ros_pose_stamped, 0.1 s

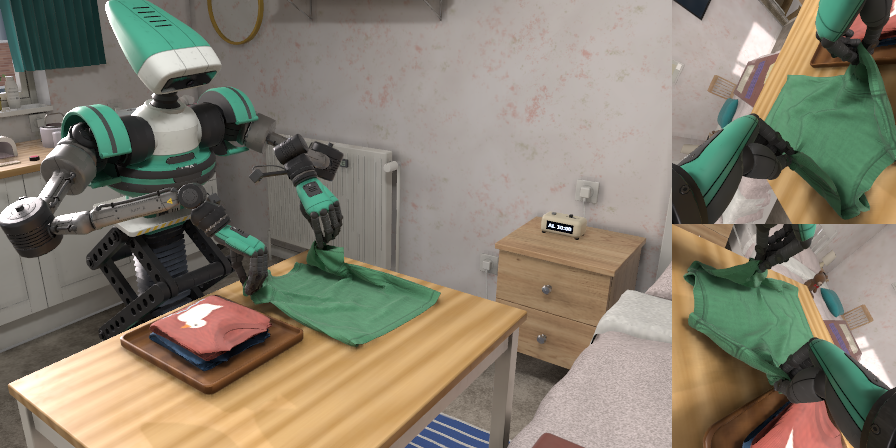R 557 -167 60, 10 -11 -99, 78 63 0, 0, tips 15 40 125, 22 54 126, 3 49 126, -13 47 121, -28 50 110. L 570 44 102, 10 19 -98, -90 44 0, 0, tips 13 -44 123, 22 -54 127, 4 -45 125, -13 -46 121, -27 -49 109. Base. Camera 1448 -928 604, -61 72 -33, 76 65 -2
right_pose: {position: {x: 0.5569, y: -0.1667, z: 0.0604}, orientation: {x: 0.428, y: 0.901, z: -0.030, w: 0.068}}
right_gripper: {position: 0.0000}
right_thumb: {thumb_x: 0.0155, thumb_y: 0.0402, thumb_z: 0.1249}
right_index: {index_x: 0.0215, index_y: 0.0539, index_z: 0.1265}
right_middle: {middle_x: 0.0033, middle_y: 0.0488, middle_z: 0.1260}
right_ring: {ring_x: -0.0129, ring_y: 0.0469, ring_z: 0.1212}
right_little: {little_x: -0.0280, little_y: 0.0495, little_z: 0.1096}
left_pose: {position: {x: 0.5701, y: 0.0440, z: 0.1021}, orientation: {x: -0.525, y: 0.844, z: 0.056, w: 0.094}}
left_gripper: {position: 0.0000}
left_thumb: {thumb_x: 0.0135, thumb_y: -0.0441, thumb_z: 0.1232}
left_index: {index_x: 0.0224, index_y: -0.0535, index_z: 0.1266}
left_middle: {middle_x: 0.0039, middle_y: -0.0449, middle_z: 0.1246}
left_ring: {ring_x: -0.0128, ring_y: -0.0464, ring_z: 0.1215}
left_little: {little_x: -0.0272, little_y: -0.0490, little_z: 0.1095}
base: {forward: 0.0000, left: 0.0000, turn_left: 0.000}

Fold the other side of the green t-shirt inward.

right_pose: {position: {x: 0.5564, y: -0.1668, z: 0.0602}, orientation: {x: 0.421, y: 0.904, z: -0.029, w: 0.067}}
right_thumb: {thumb_x: 0.0213, thumb_y: 0.0832, thumb_z: 0.0986}
right_index: {index_x: 0.0186, index_y: 0.0276, index_z: 0.1134}
right_middle: {middle_x: 0.0055, middle_y: 0.0350, middle_z: 0.1181}
right_ring: {ring_x: -0.0129, ring_y: 0.0467, ring_z: 0.1211}
right_little: {little_x: -0.0279, little_y: 0.0495, little_z: 0.1096}
left_pose: {position: {x: 0.5688, y: 0.0245, z: 0.0897}, orientation: {x: -0.509, y: 0.853, z: 0.059, w: 0.102}}
left_thumb: {thumb_x: 0.0209, thumb_y: -0.0817, thumb_z: 0.0991}
left_index: {index_x: 0.0177, index_y: -0.0247, index_z: 0.1119}
left_middle: {middle_x: 0.0050, middle_y: -0.0344, middle_z: 0.1182}
left_little: {little_x: -0.0271, little_y: -0.0495, little_z: 0.1094}
base: {forward: -0.0001, left: 0.0000, turn_left: 0.000}
